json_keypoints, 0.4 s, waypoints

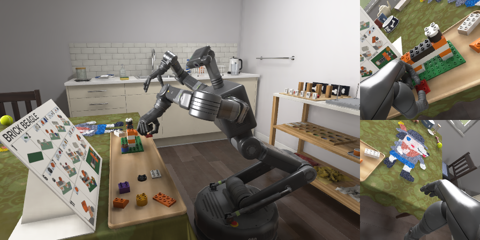R 473 -243 205, 0 0 -100, 100 0 0, 96, tips 15 -12 123, 21 106 124, 4 106 125, -13 107 122, -28 104 102. L 524 188 50, 0 0 -100, -97 -26 0, 7, tips 18 -30 107, 18 -61 108, 7 -43 69, -10 -40 61, -21 -40 55. Base. Camera 507 1195 403, -13 -96 -27, -99 14 -2
{"right": {"points": [473.2, -243.4, 325.0, 414.7, -243.4, 205.2, 530.7, -243.6, 204.7], "thumb": [15.0, -12.0, 123.1], "index": [21.1, 105.7, 124.2], "middle": [4.0, 106.3, 125.3], "ring": [-12.5, 106.7, 121.6], "little": [-28.1, 104.4, 102.2]}, "left": {"points": [524.0, 188.2, 169.9, 510.7, 184.1, 49.9, 537.0, 191.1, 49.9], "thumb": [18.1, -30.1, 107.0], "index": [18.0, -61.3, 108.3], "middle": [6.7, -43.5, 68.7], "ring": [-10.0, -40.2, 60.6], "little": [-21.0, -40.3, 54.5]}, "base": [0.0, 0.0, 0.000]}

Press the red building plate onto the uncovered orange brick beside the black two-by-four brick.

{"right": {"points": [474.0, -243.4, 325.8, 415.6, -243.5, 206.0, 531.6, -243.6, 205.6]}, "left": {"points": [571.3, 199.4, 231.7, 561.8, 197.3, 111.7, 581.5, 201.1, 111.7], "thumb": [18.8, -40.0, 101.7], "index": [20.3, -49.6, 102.1], "middle": [6.7, -43.5, 63.7], "ring": [-10.0, -41.2, 57.6], "little": [-21.3, -41.3, 51.2]}, "base": [0.1, 0.0, 0.000]}
